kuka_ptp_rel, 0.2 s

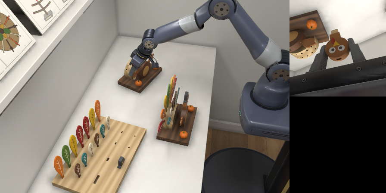R joints 2 53 67 -8 36 19, 696 -40 193, 39 -10 -91, 27 96 1, 45. Torso joints 577. Base. Camera 377 1083 1096, 17 -72 -68, -97 -23 0

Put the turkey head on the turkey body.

PTP_REL {A1 4.77, A2 0.12, A3 -0.92, A4 2.44, A5 0.57, A6 -5.85}
GRIP(35.3)
